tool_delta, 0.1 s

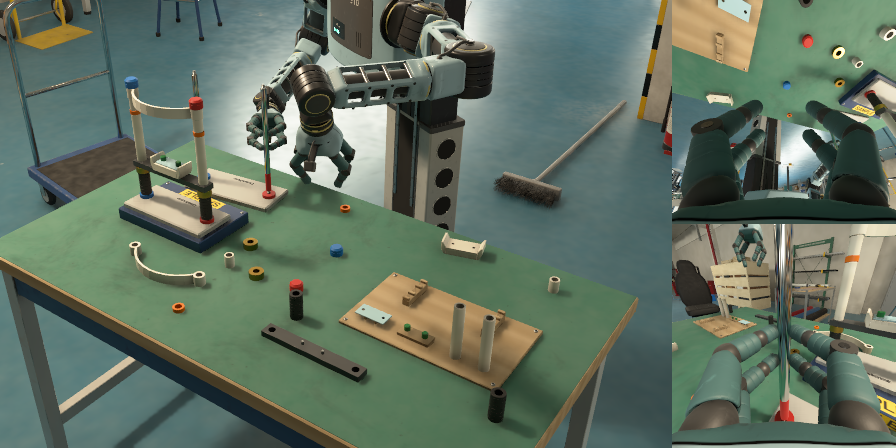R -169 878 1813, 4 -1 -100, -100 0 -4, 8, tips 19 -12 131, 19 12 130, -19 12 130, -19 -12 130. L -22 748 1400, 8 92 38, -98 0 21, 44, tips 19 30 131, 19 -30 131, -19 -30 131, -19 30 131. Base. Camera 1787, 0 52 85, 100 0 0

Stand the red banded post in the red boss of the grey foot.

R493500500500500500492t500513494i500477488m500478489r500520490 L500500500500500500501t500500500i500499500m500499500r500501500 B500500500
